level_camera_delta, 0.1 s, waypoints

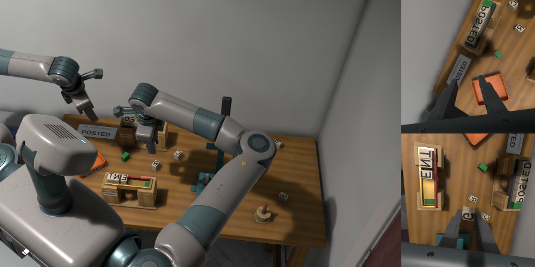R -100 1111 965, 5 98 18, 16 -19 97, 27. L -318 1082 1082, 12 94 32, 49 23 -84, 46. Base. Camera 1290, 4 73 68, 100 -5 0

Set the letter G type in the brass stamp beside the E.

R441511423482493495494 L500501501501501500500 B500499500
